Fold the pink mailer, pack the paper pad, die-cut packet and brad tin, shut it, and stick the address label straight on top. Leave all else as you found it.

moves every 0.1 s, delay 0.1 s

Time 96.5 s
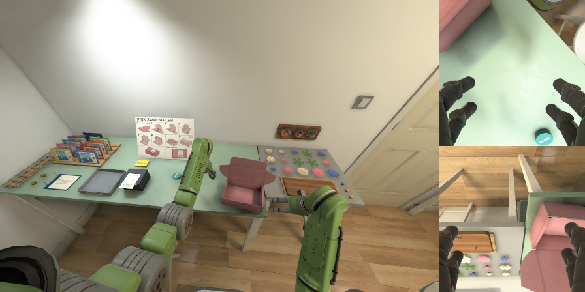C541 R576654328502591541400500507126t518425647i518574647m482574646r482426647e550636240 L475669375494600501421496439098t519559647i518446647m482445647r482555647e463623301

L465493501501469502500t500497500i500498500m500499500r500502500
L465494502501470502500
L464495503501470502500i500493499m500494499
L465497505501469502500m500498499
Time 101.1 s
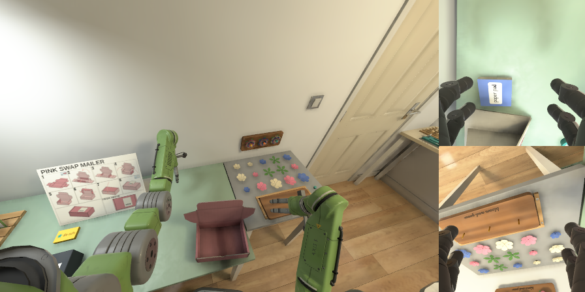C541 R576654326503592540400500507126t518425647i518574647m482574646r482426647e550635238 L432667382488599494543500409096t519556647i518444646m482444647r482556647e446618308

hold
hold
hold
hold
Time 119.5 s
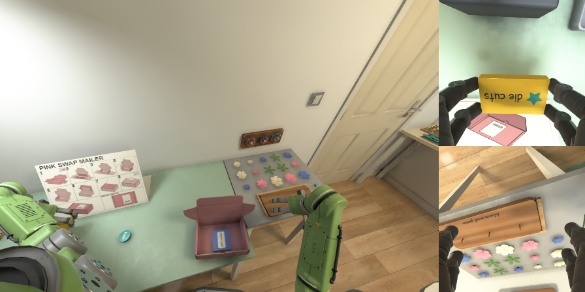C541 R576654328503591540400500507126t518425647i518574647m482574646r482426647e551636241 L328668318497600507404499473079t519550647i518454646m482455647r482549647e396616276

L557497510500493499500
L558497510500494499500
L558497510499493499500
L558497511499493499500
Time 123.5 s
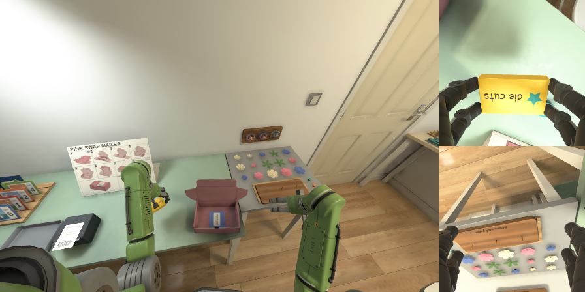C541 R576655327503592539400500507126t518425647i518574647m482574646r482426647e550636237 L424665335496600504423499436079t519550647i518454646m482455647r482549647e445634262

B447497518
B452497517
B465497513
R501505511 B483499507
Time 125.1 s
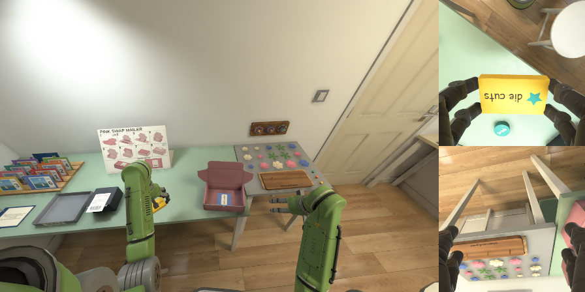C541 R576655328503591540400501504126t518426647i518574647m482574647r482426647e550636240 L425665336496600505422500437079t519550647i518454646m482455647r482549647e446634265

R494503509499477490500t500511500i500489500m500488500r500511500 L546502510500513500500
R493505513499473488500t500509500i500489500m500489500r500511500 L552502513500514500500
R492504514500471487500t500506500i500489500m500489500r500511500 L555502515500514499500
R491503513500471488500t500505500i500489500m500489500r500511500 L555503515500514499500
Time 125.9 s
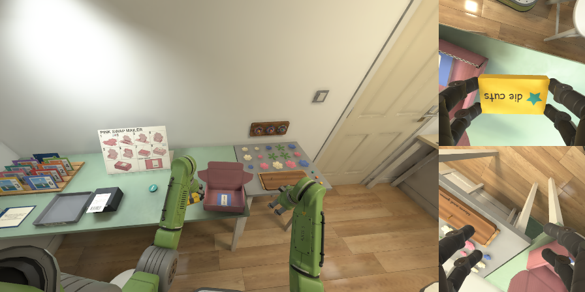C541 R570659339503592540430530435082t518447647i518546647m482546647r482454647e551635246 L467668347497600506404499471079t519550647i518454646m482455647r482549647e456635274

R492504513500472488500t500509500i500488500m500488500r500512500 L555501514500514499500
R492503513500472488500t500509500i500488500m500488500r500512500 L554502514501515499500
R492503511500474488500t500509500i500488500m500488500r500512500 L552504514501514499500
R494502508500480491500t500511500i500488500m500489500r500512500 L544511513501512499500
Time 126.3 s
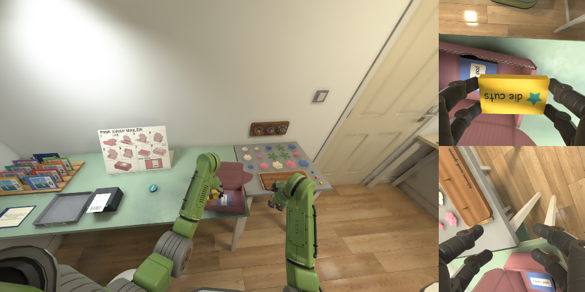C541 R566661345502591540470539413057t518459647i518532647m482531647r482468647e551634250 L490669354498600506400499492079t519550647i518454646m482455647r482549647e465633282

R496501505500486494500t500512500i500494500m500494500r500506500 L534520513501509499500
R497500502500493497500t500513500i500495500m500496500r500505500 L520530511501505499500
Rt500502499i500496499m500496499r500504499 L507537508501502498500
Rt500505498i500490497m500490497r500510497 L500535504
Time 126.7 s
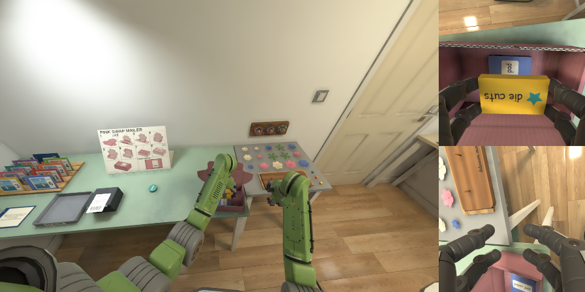C541 R564662347503591540494540409032t518474647i518522647m482522647r482478647e551634252 L506678359499600506400499506079t519550647i518454646m482455647r482549647e472632288

Rt500505500i500499500m500499500r500501500 L498527501501500499500
Rt500506499i500495499m500496499r500505499 L498518500
Rt500500501i500504501m500504501r500496501 L499510499
Rt500501501 L499503500
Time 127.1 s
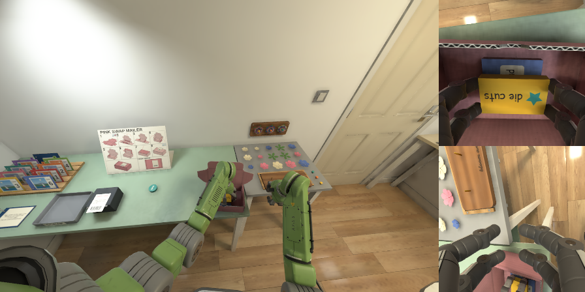C541 R564662347503591540494541409020t518479646i518516646m482516646r482483646e551634251 L506690360500600506400500506079t519550647i518454646m482455647r482549647e472635287

L499501499
Rt500501500
hold
hold
hold
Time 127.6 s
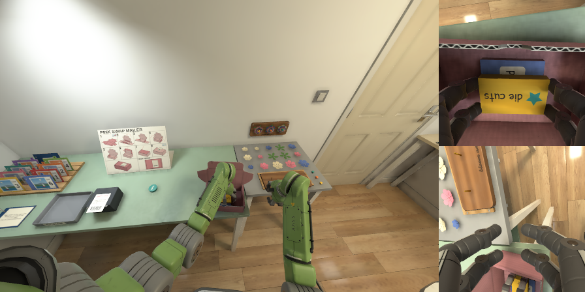C541 R564662348503591540494541409023t518480647i518519646m482519646r482480646e551634252 L506691360500600507400500506079t519550647i518454646m482455647r482549647e471635287

R499499499 L499499499
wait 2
R499499499 L499499499t500496500i500507500m500508500r500490500
Lt500499500i500500501m500500501r500500501
Lt500501500i500499500m500499500r500501500
Lt500502500i500499500m500499500r500501500
Lt500502500i500499500m500499500r500502500
Lt500503500i500498500m500498500r500502500
Lt500507500i500490500m500490500r500507500
Lt500505500i500491500m500491500r500506500
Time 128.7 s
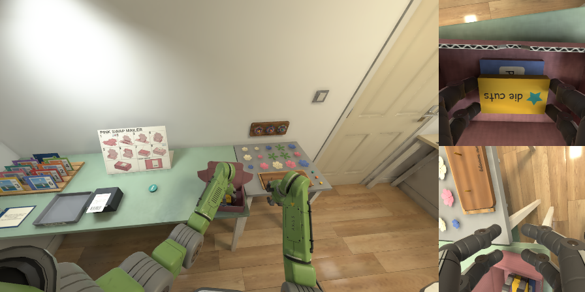C541 R564662348503591540494541409023t518480647i518519646m482519646r482480646e551634252 L506691360500600507400500506087t519554647i518451647m482451647r482553647e471635287

Lr500503500
hold
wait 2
L499496499
L499490498
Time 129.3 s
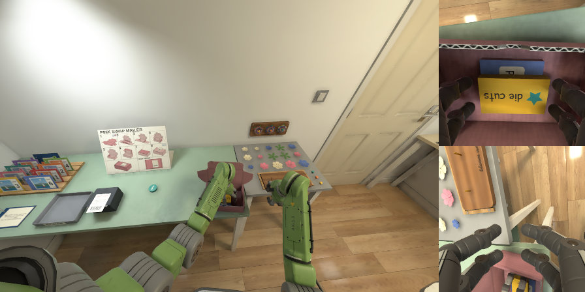C541 R564662348503591540494541409023t518480647i518519646m482519646r482480646e551634252 L506691360500600507400500506099t519558647i518443647m482443647r482557647e471635287

L498478497
L496465495
L491457495
L483458496500499500500
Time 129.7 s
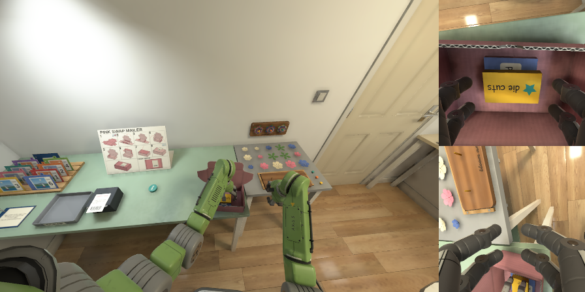C541 R564662347503591540494541409023t518480647i518519646m482519646r482480646e551634251 L505682359501600507400500506099t519558647i518443647m482443647r482557647e471634287

L471467500499496500500t500494500i500505500m500504500r500495500
L457482504499494500500t500488500i500511500m500509500r500490500
L447493508499493501500t500488500i500512500m500510500r500489500
L443499509499493501500i500511500m500510500r500489500
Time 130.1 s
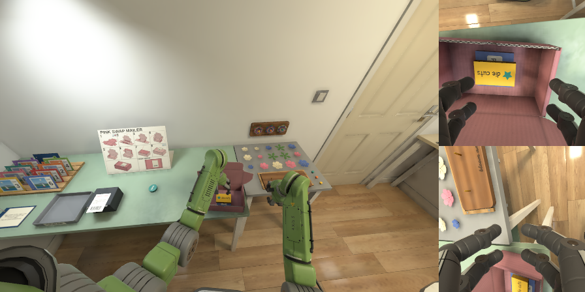C541 R564662348503591541494541409023t518480647i518519646m482519646r482480646e551634252 L494669360501600507400501501088t519551647i518448647m482447647r482553647e467632287

R499499499 L442500510500492500500t500496500i500505500m500504500r500496500
L441501509500492500500t500497500i500504500m500504500r500496500
L441500510500492501500t500497500m500504500r500497500
L442500510500492501500t500502499i500507499m500506499r500493499
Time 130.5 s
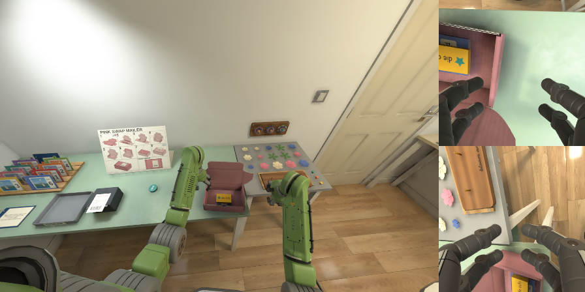C541 R564662347503591540494541409023t518480647i518519646m482519646r482480646e551634251 L469669364500600507400501490070t519543647i518457647m482455647r482544647e457632288

L442501510500492501500t500499500i500501500m500501500r500498500
L442503510500492501500t500497500i500503500m500503500r500497500
L442504511501492501500t500498500i500498500m500499500r500502500
L443505511501492501500i500498500
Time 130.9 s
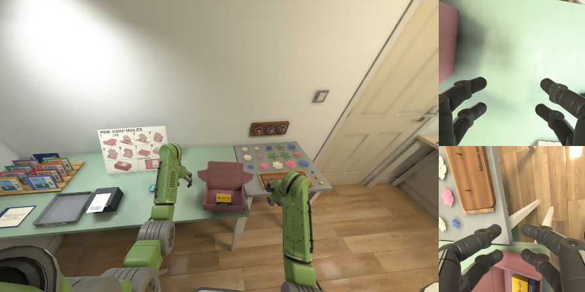C541 R564662347503591540494541409023t518480647i518519646m482519646r482480646e551634252 L444670369499600506402500478065t519542647i518461647m482459647r482540647e448631292

L443505511500492500500m500499500
L443506511500492500500
L444506512501492501500
L446506512501492501500
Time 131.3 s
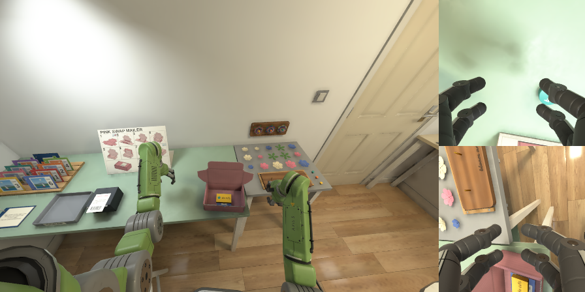C541 R564662347503591540494541409023t518480647i518519646m482519646r482480646e551634251 L419673374499600505406501467066t519541647i518459646m482459647r482541646e438627298

L453504509501493501500
L466503506501495501500
L480501504501497501500
hold
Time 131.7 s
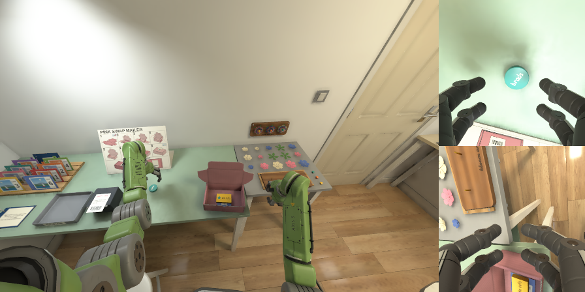C541 R564662347503591540494541409023t518480647i518519646m482519646r482480646e552634251 L399675379498600506409500458066t519541647i518459646m482458647r482541646e428621303

hold
hold
L501499499
hold
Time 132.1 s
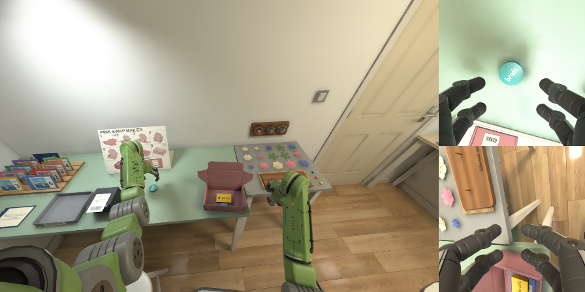C541 R564662347503591540494541409023t518480647i518519646m482519646r482480646e551634251 L397675379497600506410500457066t519541647i518459646m482458647r482541646e427620304

hold
R501500499
hold
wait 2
L502507498
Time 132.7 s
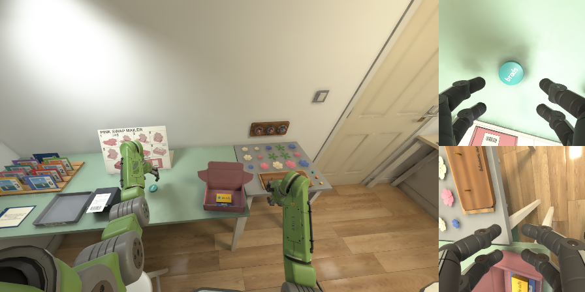C541 R564662347503591540494541409023t518480647i518519646m482519646r482480646e552634251 L397675379497600506410500457066t519541647i518459646m482458647r482541646e427620304

L503517498
L502527499
L501531501
L501530500
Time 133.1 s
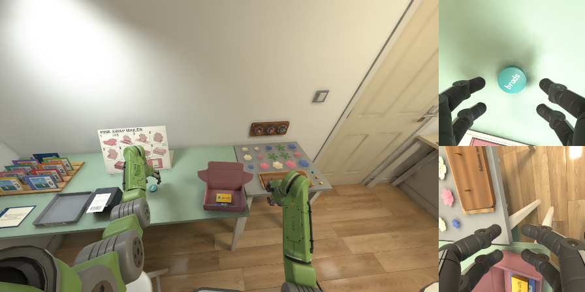C541 R564662347503591540494541409023t518480647i518519646m482519646r482480646e552634251 L398684379497600506410500457066t519541647i518459646m482458647r482541646e428622304

L501524500t500497500i500503500m500503500r500497500
L501517499t500492500i500508500m500508500r500492500
L501511499t500488500i500512500m500512500r500488500
L500505499t500499500i500502500m500502500r500498500
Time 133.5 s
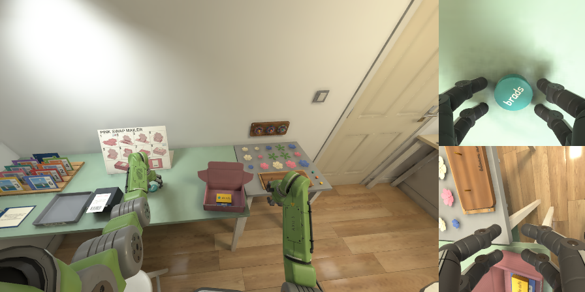C541 R564662347503591540494541409023t518480647i518519646m482519646r482480646e552634251 L398694380497600506410500457056t519536647i518464647m482463647r482536647e427622304

L500500499t500495499i500507499m500508499r500493499
Lt500491498i500514497m500514497r500487497
Lt500486497i500519496m500519495r500481496
Lt500488497i500516496m500515496r500484496
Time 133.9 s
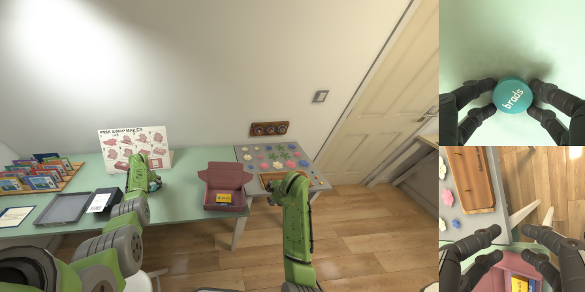C541 R564662347503591540494541409023t518480647i518519646m482519646r482480646e551634251 L397695380497600506410500457036t519527645i518475645m482476645r482525645e427621304

Lt500490498m500510498r500488498
Lt500493499i500510498m500506499r500492499
Lt499495499i500507499m500503500r500496499
Lt499497500i500505500m500501500r500498500
Lt500498500i500503500m500499500r500499500
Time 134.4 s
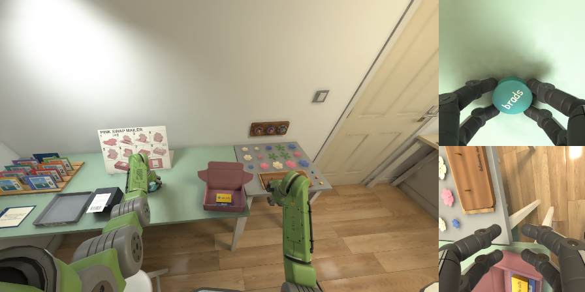C541 R564662347503591540494541409023t518480647i518519646m482519646r482480646e552634251 L397695380497600506410500457035t519526646i518475645m482477645r482523645e427622304

L502499499t500499500i500502500m500498500r500501500
Lt500499500i500501500m500498501
Lm500498501r500502501
Lt499500500i500500501
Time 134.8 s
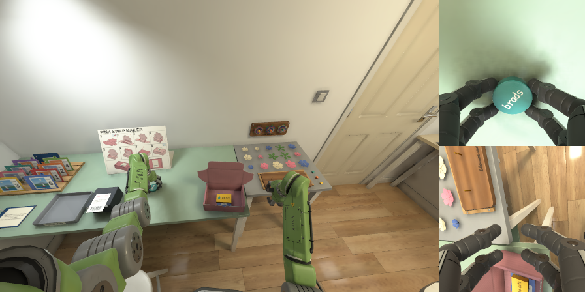C541 R564662347503591540494541409023t518480647i518519646m482519646r482480646e552634251 L398695380497600506410500457037t519527646i518474646m482474646r482526646e428622304

Lm500499500
Li500499500
L501497498m500499500
L501490499t501500500
L501478499m500501500
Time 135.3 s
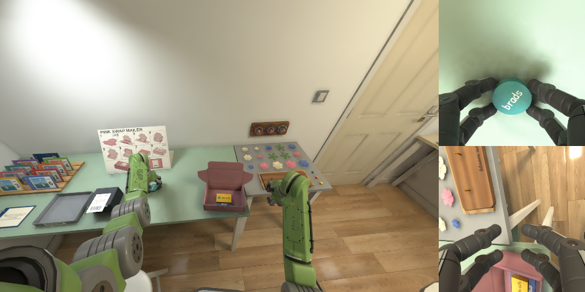C541 R564662347503591540494541409023t518480647i518519646m482519646r482480646e552634251 L398694380497600506410500457038t518527646i518473646m482473646r482527647e428622304

L502465498i500499500m500499500r500501500
L509460497500501500500
L515469496
L511485496499501500500
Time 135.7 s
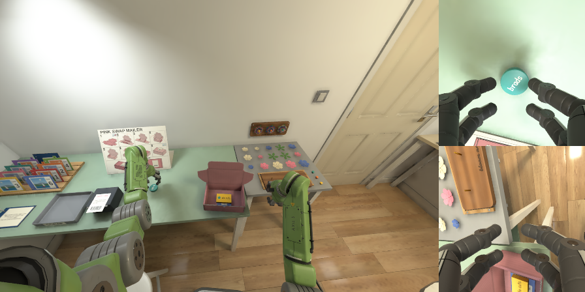C541 R564662347503591540494541409023t518480647i518519646m482519646r482480646e552634251 L400680379497600507410500457038t519527646i518473646m482473646r482527647e429623303

hold
hold
R500499498 L498503500t500502500i500499500m500499500r500501500
L496507500t500507500i500493500m500493500r500507500
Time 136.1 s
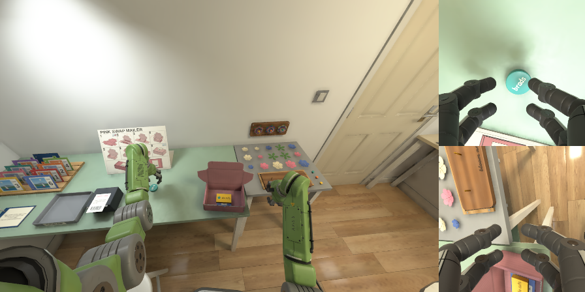C541 R564662347503591540494541409023t518480647i518519646m482519646r482480646e551634251 L402679379497600506409500458039t519527646i518472646m482472646r482528647e430623302

L494511501501499500500t500509500i500491500m500491500r500509500
L493514502
L493516502500499500500
L494518502r500502500
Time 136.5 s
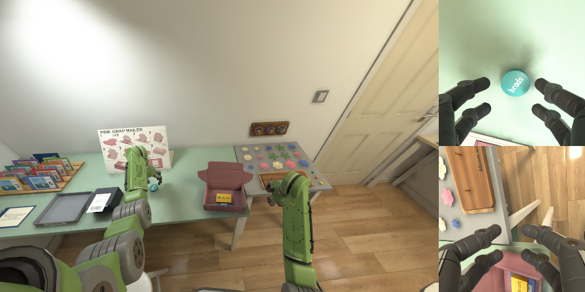C541 R564662347503591540494541409023t518480647i518519646m482519646r482480646e551634251 L399684380497600506410500457055t519536646i518464646m482464646r482536647e429622303

L497519501
L499519499t500497500i500503500m500503500r500497500
L500516498t500492500i500508500m500508500r500491500
L501510499t500488500i500512500m500512500r500488500
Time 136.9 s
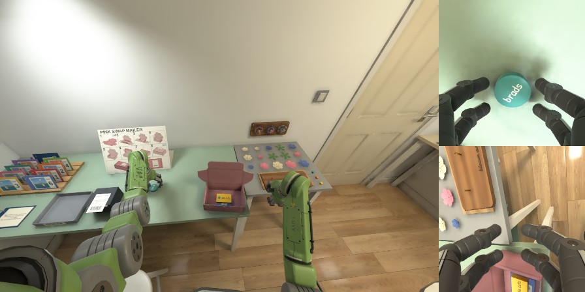C541 R564662347503591540494541409023t518480647i518519646m482519646r482480646e552634251 L398693380497600506410500457053t519535647i518465646m482465646r482535647e427621305

L501505499t500488500i500512500m500512500r500488500
Lt500499500i500502500m500502500r500497500
Lt500497499i500506499m500505499r500494498
L501501498t500492497i500512496m500512496r500488496
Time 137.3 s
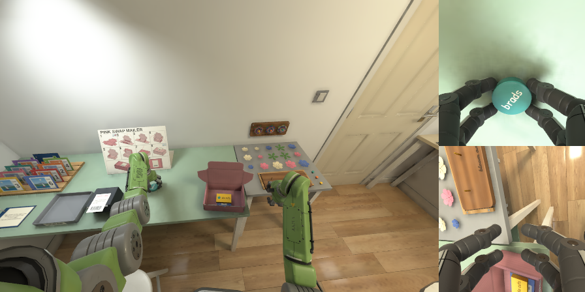C541 R564662347503591541494541409023t518480647i518519646m482519646r482480646e551634251 L398695381497600506410500457036t519526647i518473646m482474647r482525647e427620306

Lt500489496i500515495m500515495r500485495
Lm500513496r500487496
hold
hold
L500493498
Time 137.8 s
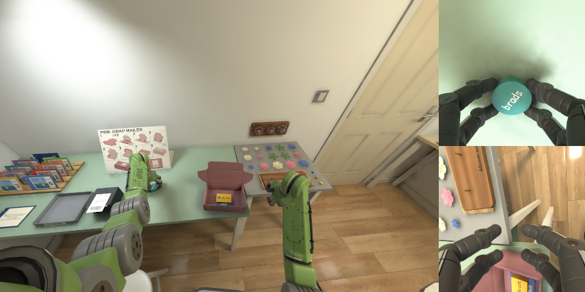C541 R564662347503591540494541409023t518480647i518519646m482519646r482480646e551634251 L398695381497600506410500457032t519524645i518475645m482476646r482523646e427620305

L500485499
L501471500
L505461498
L515459495500502500500
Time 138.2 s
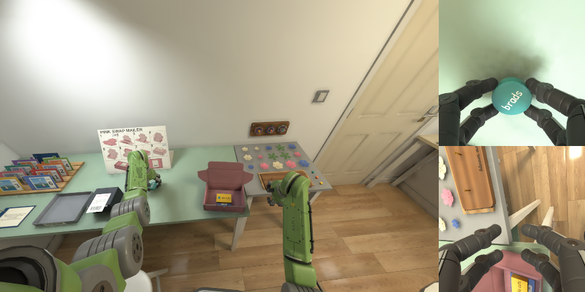C541 R564662347503591540494540409023t518480647i518519646m482519646r482480646e552634251 L398689380497600506410500457032t519524645i518475645m482476646r482523646e428621304

L527465492500504500500
L542476488500506500500
L553484486499507500500
L558489485499507500500
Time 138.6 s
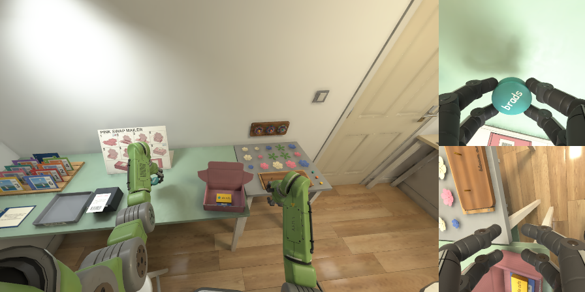C541 R564662347503591540494541409023t518480647i518519646m482519646r482480646e552634251 L408675378497600507408500461032t519524645i518475645m482476646r482523646e433625300

L559490485499508500500
L559491484499508499500
L559491485499508499500
L559494486499508499500
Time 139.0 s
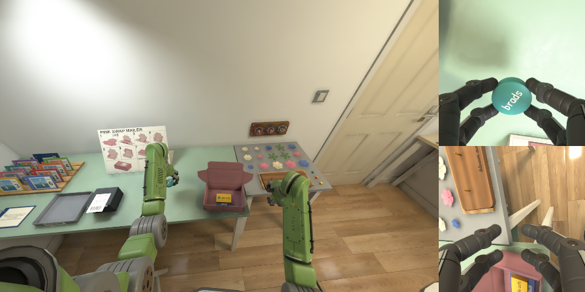C541 R564662347503591540494540409023t518480647i518519646m482519646r482480646e551634251 L433671371498600507404500472032t519524645i518475645m482476646r482523646e444630294

L559496487500509500500
L559498487500508500500
L559499488500508499500
L559500488499508499500
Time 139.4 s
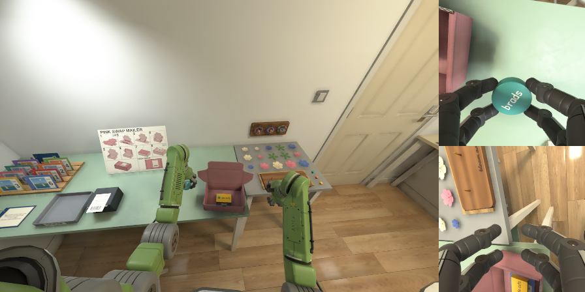C541 R564662347503591540494541409023t518480647i518519646m482519646r482480646e551634251 L458669366498600507401499484032t519524645i518475645m482476646r482523646e454632289

L558500489500508499500t499492498
L558499489500508499500
L558500489500508500500
L555503490500507500500
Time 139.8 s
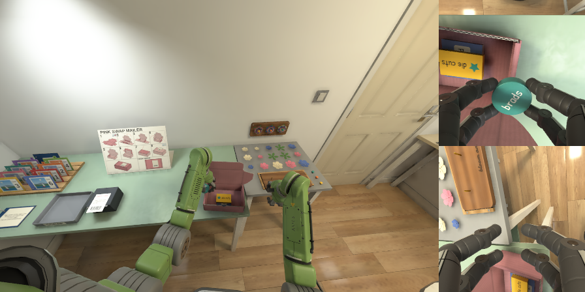C541 R564662347503591540494541409023t518480647i518519646m482519646r482480646e551634251 L483669362499600507400500495033t519524646i518475645m482476646r482523646e463633287

L549508493500507499500
L535520498500505499500
L520530502500503499500
R499499499 L508533503
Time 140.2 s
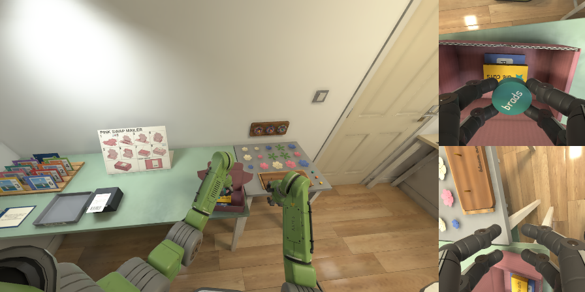C541 R564662347503591540494541409023t518480647i518519646m482519646r482480646e551634251 L504674359499600507400499505033t519524646i518475645m482476646r482523646e471632288

L501530503
L498520501
L498511499
L499504499
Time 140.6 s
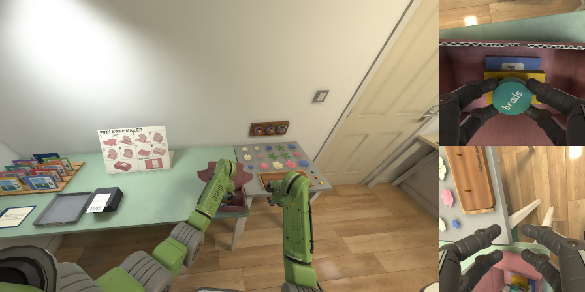C541 R564662347503591540494541409023t518480647i518519646m482519646r482480646e551634251 L506686360500600506400500506033t519524646i518475645m482476646r482523646e472634288

hold
hold
hold
hold
L498499500
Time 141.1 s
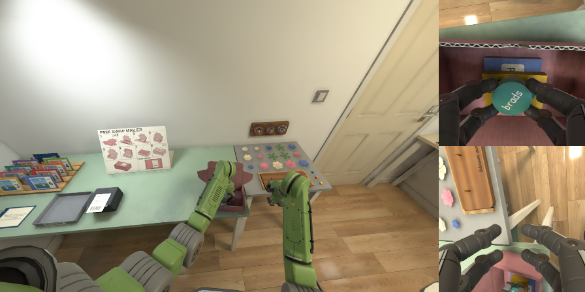C541 R564662347503591540494541409023t518480647i518519646m482519646r482480646e551634251 L506688360500600507400500506033t519524646i518475645m482476646r482523646e472635287

L497499500
hold
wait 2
Lt500496499i500507499m500506499r500494499
Lt500501500i500501500m500501500r500499500
